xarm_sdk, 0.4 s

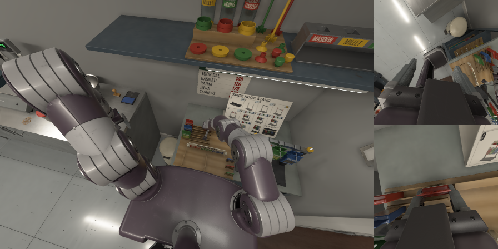R 576 -17 77, 47 1 -88, 1 -100 -1, 62. L 254 423 391, 0 1 -100, 76 -65 0, 94. Base. Camera 10 18 980, 52 12 -85, 24 -97 0
right.set_servo_cartesian([576.0, -17.4, 77.1, -179.5, -27.9, 0.5])
right.set_gripper_position(559)
left.set_servo_cartesian([253.9, 422.9, 391.5, -179.9, -0.5, 49.5])
left.set_gripper_position(850)
base.move(0.0, 0.0, 0.0)

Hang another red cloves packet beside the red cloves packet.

right.set_servo_cartesian([575.9, -16.5, 78.1, -179.2, -28.0, 0.3])
right.set_gripper_position(518)
left.set_servo_cartesian([253.9, 422.7, 391.3, -179.9, -0.4, 49.5])
